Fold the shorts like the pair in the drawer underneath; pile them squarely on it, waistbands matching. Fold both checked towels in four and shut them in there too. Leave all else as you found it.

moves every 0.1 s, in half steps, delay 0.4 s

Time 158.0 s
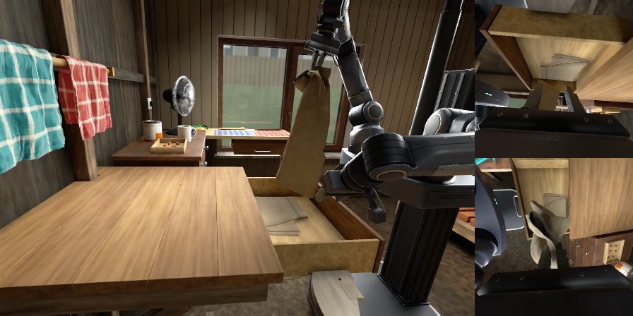C516 R569484471479598499403479491010e622445537 L562568389494571570400500492045e641514330

hold
hold
hold
hold
hold
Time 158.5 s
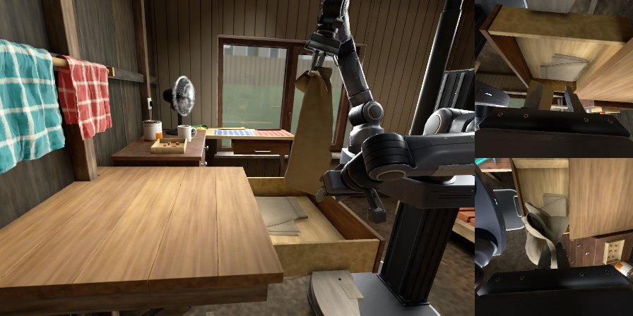C516 R569484471479598499403479491010e622445537 L562568389494571570400500492045e641514330

hold
hold
hold
hold
hold
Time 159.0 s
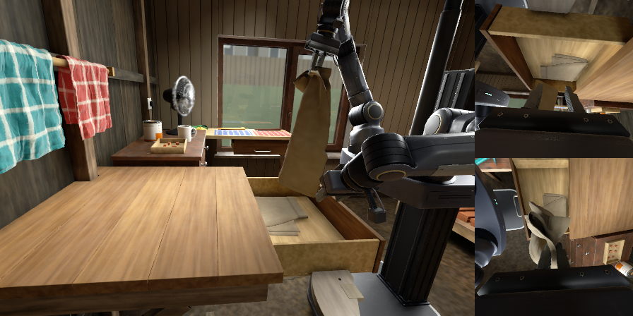C516 R569484471479598499403479491010e622445537 L562568389494571570400500492045e641514330

hold
hold
hold
hold
hold
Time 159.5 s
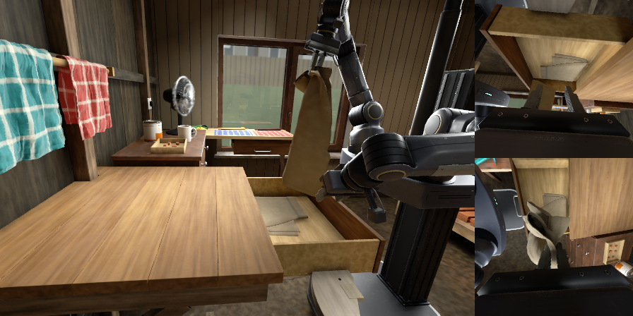C516 R569484471479598499403479491010e622445537 L562568389494571570400500492045e641514330

hold
hold
hold
hold
hold
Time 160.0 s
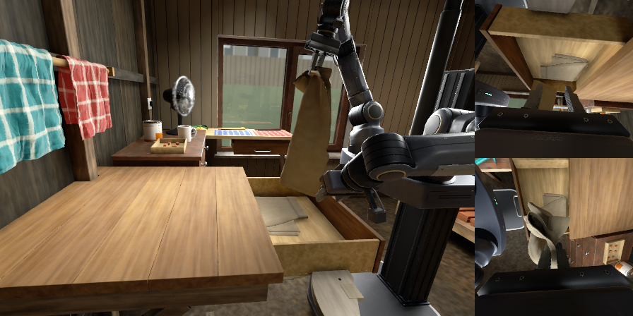C516 R569484471479598499403479491010e622445537 L562568389494571570400500492045e641514330

hold
hold
hold
hold
hold
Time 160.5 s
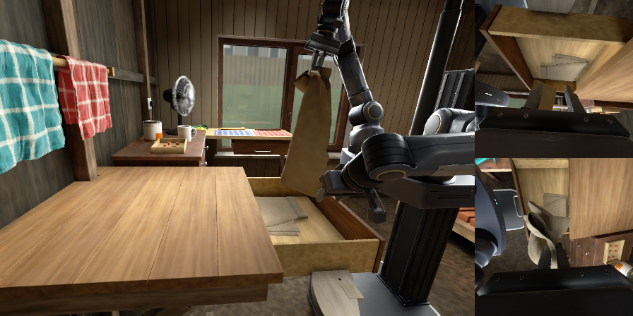C516 R569484471479598499403479491010e622445537 L562568389494571570400500492045e641514330

hold
hold
hold
hold
hold
